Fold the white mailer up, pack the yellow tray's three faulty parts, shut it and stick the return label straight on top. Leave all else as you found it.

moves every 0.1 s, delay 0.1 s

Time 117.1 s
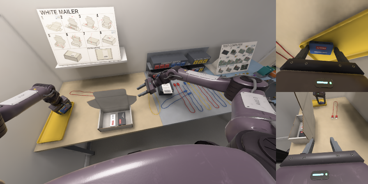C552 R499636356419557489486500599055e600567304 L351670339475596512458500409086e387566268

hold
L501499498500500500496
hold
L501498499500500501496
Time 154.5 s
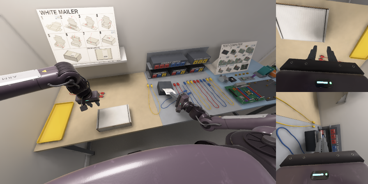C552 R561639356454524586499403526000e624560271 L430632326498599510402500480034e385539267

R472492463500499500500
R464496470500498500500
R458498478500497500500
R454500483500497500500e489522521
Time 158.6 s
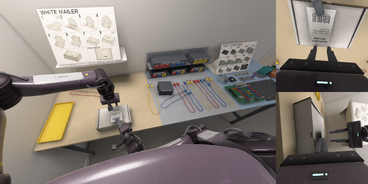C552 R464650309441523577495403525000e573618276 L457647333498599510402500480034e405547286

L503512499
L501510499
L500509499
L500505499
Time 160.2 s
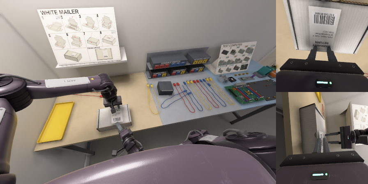C552 R465651302441523577495403525006e575620269 L458654334498599510402500480034e407551288

R503522497 L501504495
R500514506 L502505488
R499506507 L504505480
R500502503 L504505475
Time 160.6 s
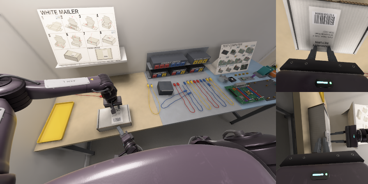C552 R466658299441523577495403525006e575622264 L459654332498599511402500480034e406551287

L504505473
L504505473
L505505473
L505505473
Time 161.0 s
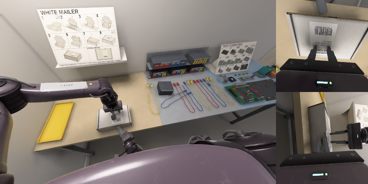C552 R466659300441523577495403525006e575622264 L460654324497599512402500480034e403552286

R500500503 L505505473e499502499
L505505473e499502499
L505505472e499503499
L504505473
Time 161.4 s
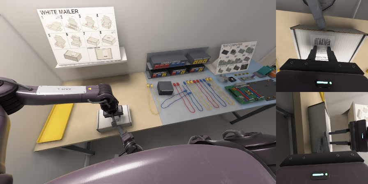C552 R466659300441523577495403525006e575622264 L462654315497599512402500480034e402551285

L503505479
hold
hold
hold
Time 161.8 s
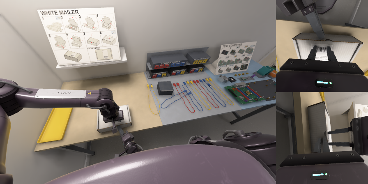C552 R466660300441523577495403525006e575622265 L463655309498599512402500480034e402552285

R499499503500500500534 L499492496
R500499501 L498480497
R503497491 L495468499
R508495481 L490463495
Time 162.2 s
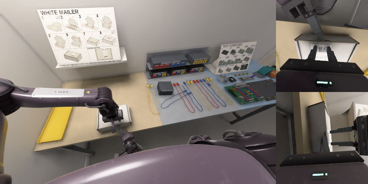C552 R466659300441523577495403525006e575621264 L463651308498599510402500480034e401550284

R517490482e517498488 L483456490e482469482
R526485488e528493490 L478452487e481460475
R537481496 L480457488e484464474
R544478502 L485467491e490470478
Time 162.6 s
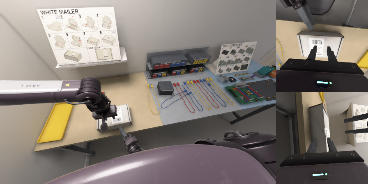C552 R474655294441523577495403525040e583620260 L456632305498599511402500480034e393536276

R546478504 L492483496e497481488
R544478503 L498495499
R537482502
R527486501
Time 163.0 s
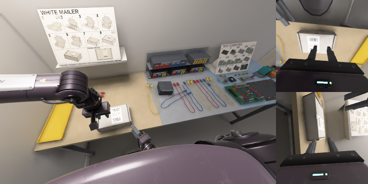C552 R493645296441524577494403525040e600608263 L452623303498599510402500480034e390528269

R514492500
R504497499
hold
hold
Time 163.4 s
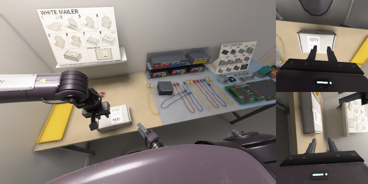C552 R500642296441523577495403525040e607602264 L452623303498599510402500480034e390528269

hold
hold
R500500499 L501499499
R499500499 L501499498
hold
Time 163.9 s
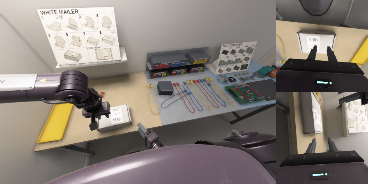C552 R500642296441523577495403525040e607602264 L452623303498599510402500480034e390528269

R500500499
hold
hold
hold
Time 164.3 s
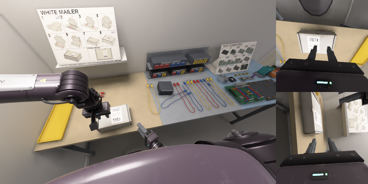C552 R500642296441523577495403525040e607602264 L452623302498599510402500480034e390528269

hold
hold
hold
hold
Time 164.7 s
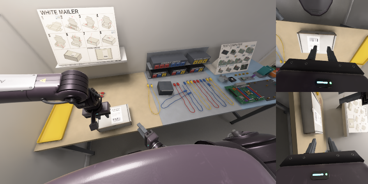C552 R500642296441523577495403525040e607602264 L452623302498599510402500480034e390528269

done
